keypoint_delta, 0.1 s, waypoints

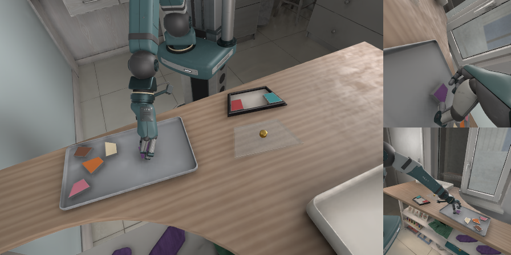R -185 508 332, -36 91 -20, 30 -9 -95, 32, tips 16 14 108, 16 79 109, 6 43 74. Base. Camera 530, -7 78 62, 100 9 0

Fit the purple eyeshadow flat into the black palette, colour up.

R514517503470482482482491496t500500500i500500500m500500500 B500500500
